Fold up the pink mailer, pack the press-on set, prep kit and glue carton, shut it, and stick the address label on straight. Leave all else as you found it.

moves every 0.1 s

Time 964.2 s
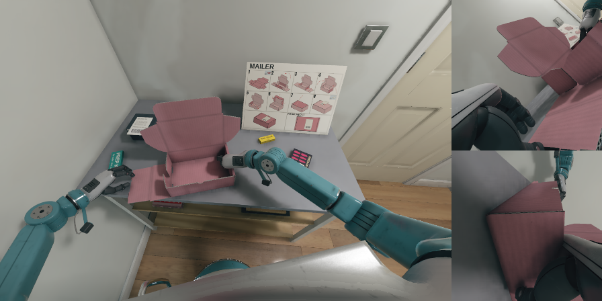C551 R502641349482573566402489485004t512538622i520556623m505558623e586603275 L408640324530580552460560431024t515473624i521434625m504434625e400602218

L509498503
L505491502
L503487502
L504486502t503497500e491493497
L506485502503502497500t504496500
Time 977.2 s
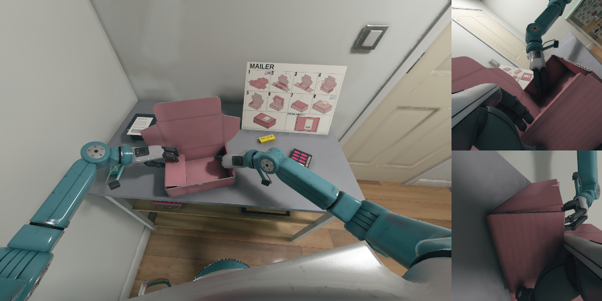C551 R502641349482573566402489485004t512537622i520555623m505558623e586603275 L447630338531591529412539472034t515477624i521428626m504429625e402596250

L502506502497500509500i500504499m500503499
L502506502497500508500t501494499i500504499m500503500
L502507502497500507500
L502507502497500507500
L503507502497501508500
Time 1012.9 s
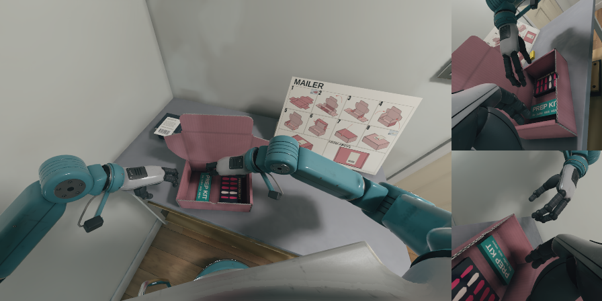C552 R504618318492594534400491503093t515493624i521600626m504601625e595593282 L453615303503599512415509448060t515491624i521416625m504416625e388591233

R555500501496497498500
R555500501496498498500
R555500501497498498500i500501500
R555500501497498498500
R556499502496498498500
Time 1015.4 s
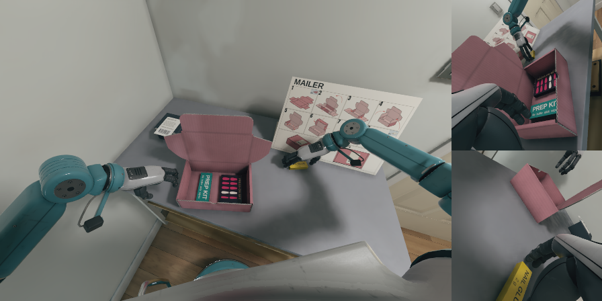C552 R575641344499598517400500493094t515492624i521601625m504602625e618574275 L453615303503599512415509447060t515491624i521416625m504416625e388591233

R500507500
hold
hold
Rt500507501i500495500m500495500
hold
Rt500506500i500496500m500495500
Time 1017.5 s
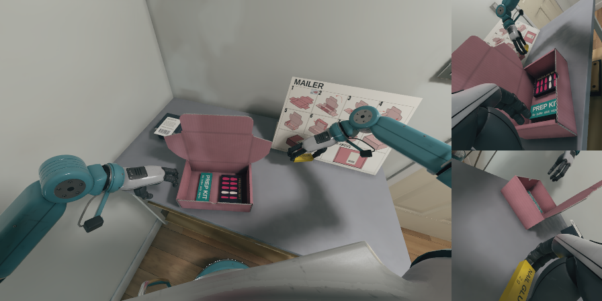C552 R575628344499598518400500493070t515505624i521590625m504590625e622568275 L453615303503599512415509448060t515491624i521416625m504416625e388591233

R500496500
hold
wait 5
R499488501 L485500494
R499476501 L469500487
R500469500 L461500484
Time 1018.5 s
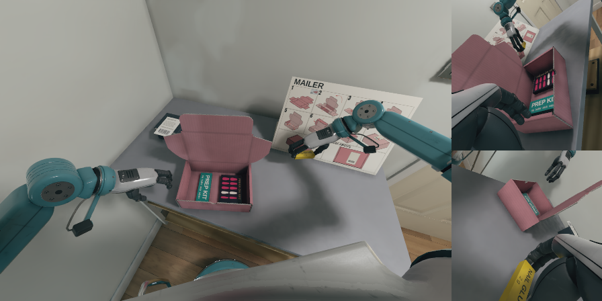C552 R574623344499598518400500493070t515505624i521590625m504590625e622566275 L446615300503599512415509447060t515491624i521416625m504416625e384587227

R500471499 L461500484
R500482500 L462500485
L465501486
R500500500 L478500491
L492500496
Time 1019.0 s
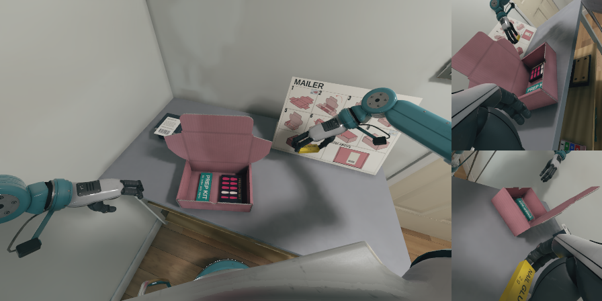C552 R575615344499598518400500493070t515505624i521590625m504590625e624563275 L429615293503599512415509448060t515491624i521416625m504416625e374572213

L499500500
hold
hold
hold
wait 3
B497503495
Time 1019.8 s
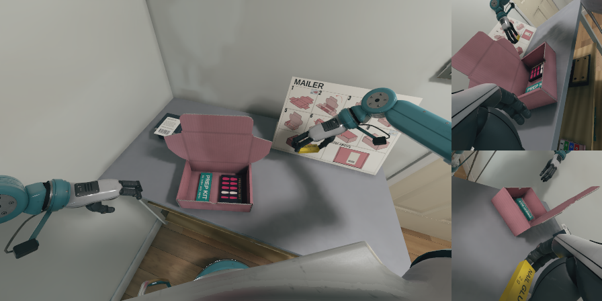C552 R574615344499598517400500493070t515505624i521590625m504590625e624563275 L429615293503599512415509448060t515491624i521416625m504416625e374572213

B488510482
L499499499 B477520465
B468529450
Rt502510500i499494500 B463533442
B463533443
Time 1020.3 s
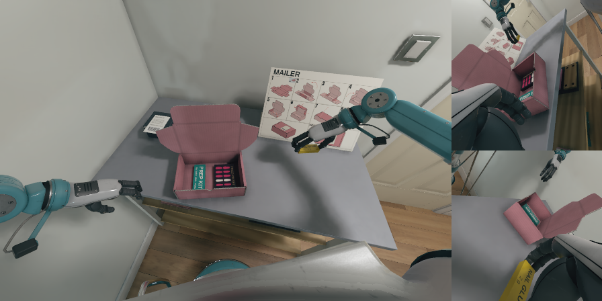C552 R574615344499598517400500493070t516505624i521590625m504590625e624563275 L429614293503599512415509448060t515491624i521416625m504416625e374572213

B469527452
B479519467
B491508485
Rt499510500
hold
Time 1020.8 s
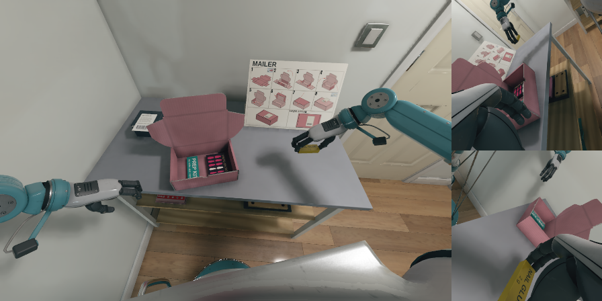C552 R575615344499598518400500493070t517505624i521590625m504590625e624563275 L429614293503599512415509448060t515491624i521416625m504416625e374572213

hold
hold
hold
hold
R481501499500508500500
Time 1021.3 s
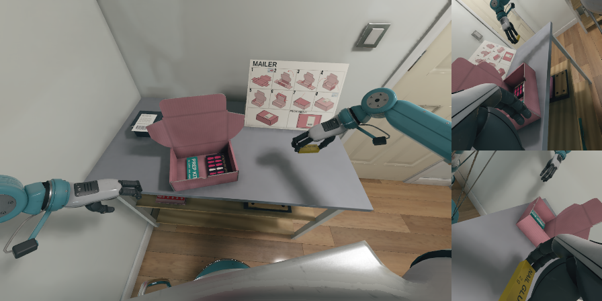C552 R574615344499598517400500493070t516505624i521590625m504590625e624563275 L429614293503599512415509448060t515491624i521416625m504416625e374572213

R462501497500516500500
R453501496500519500500
R454501497500519500500
R454501497500520501500
R454501497500520501500
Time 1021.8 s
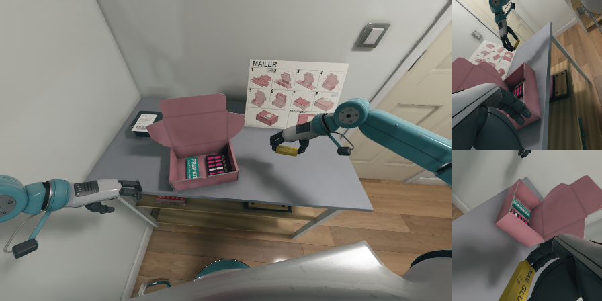C552 R553616342505598517403501525070t516505624i521590625m504590625e621567277 L429614293503599512415508448060t515491624i521416625m504416625e374572213

R454501497500520500500
R454501498500520500500t499510500
R454501498501520501500
R454501497501520501500
R454501497500520500500
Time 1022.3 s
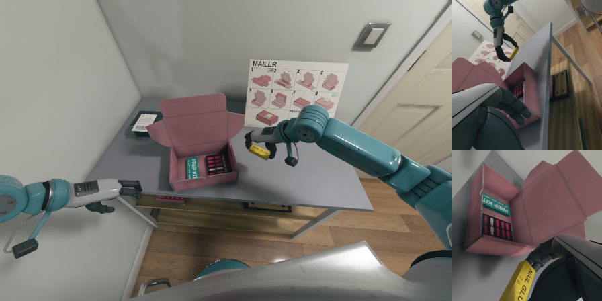C552 R528616340510598514418500558070t515505624i521590625m504590625e605582285 L429614293502599512415508448060t515491624i521416625m504416625e374572213

R454501498500520500500
R454501498500519500500
R455502497500519500500
R455501497501519500500
R454501498501520500500
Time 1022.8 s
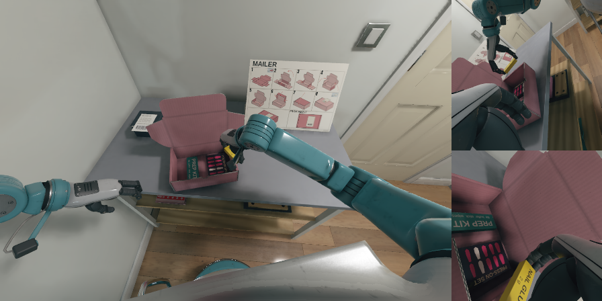C552 R504617339514599509444500583070t515505624i521590625m504590625e577593293 L429614293502599512415508448060t515491624i521416625m504416625e374572213

R454501498501520500500
R454502497500519500500
R455504497500519500500
R458509497500518500500
R470523498501512500500
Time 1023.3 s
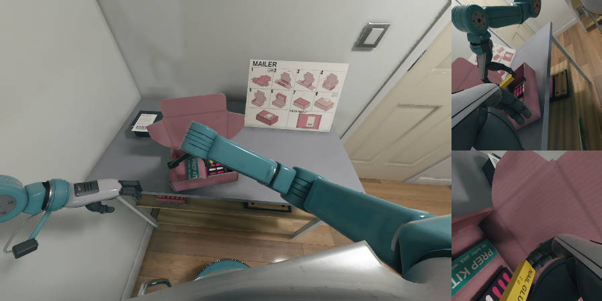C552 R481619337517598503476501597070t515505624i521590625m504590625e546594293 L429614293502599512415508448060t515491624i521416625m504416625e374572213

R485537499501506500500e488505491
R496543500
R500541500
R501533499
R501523500t500507500i500495500m500497500
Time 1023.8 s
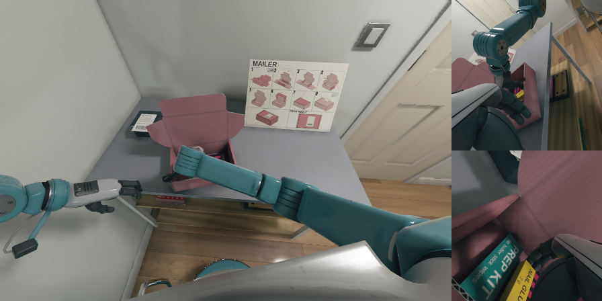C552 R477639337518598503482500598070t515505624i521590625m504590625e543597288 L429614293503599512415509448060t515491624i521416625m504416625e374572213

R500512500t500502500i500498500m500499500
R500504500t500499500i500501500m500501500
Rt500499500i500502500m500502500
Rt500499500i500502500m500502500
Rt500498500i500502500m500503500
Rt500495500i500504500m500504500
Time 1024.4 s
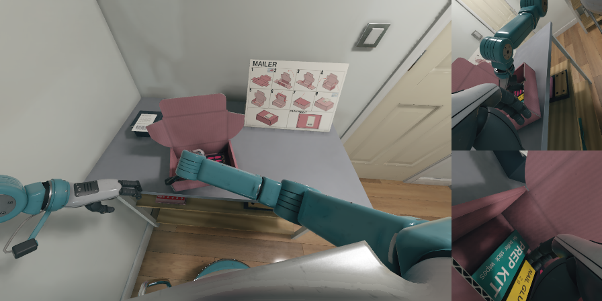C552 R477642337517598503481500598076t515502624i521593625m504594625e543598287 L429614293503599512415509448060t515491624i521416625m504416625e374572213

Rt500496500m500503500
Ri500502500m500501500
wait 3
R500497500
R500484500
R500469500
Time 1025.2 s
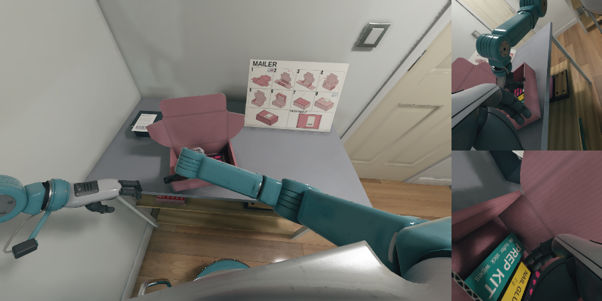C552 R477637337517598503481500598082t515498624i521596625m504595625e543598288 L429614293503599512415509448060t515491624i521416625m504416625e374572213

R500457500
R501450501501500501500t500503500i500496500m500497500e498487514
R504448502506499503500t500506500i500494500m500495500
R509450503510499505500i500494500m500495500 L502500503t500496500i500503500m500503500
R512454503514499506500t500505500i500495500m500495500 L510500516503504501500t500494500i500505500m500505500
